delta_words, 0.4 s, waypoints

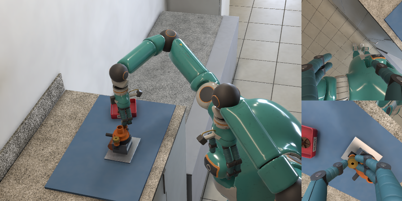R -183 1241 1449, 0 100 -1, 36 0 -93, 15, tips 0 -17 145, 12 15 146, -12 17 146. L 147 988 952, -1 100 0, -40 0 92, 92, tips 0 55 145, 12 -54 147, -12 -54 147. Base. Camera 2288, -4 62 78, 100 6 0

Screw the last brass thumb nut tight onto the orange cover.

R right 1 cw 51 close 15t500519492i500487495m500484494 L right 0 open 1t500500500i500500500m500500500 B500500500
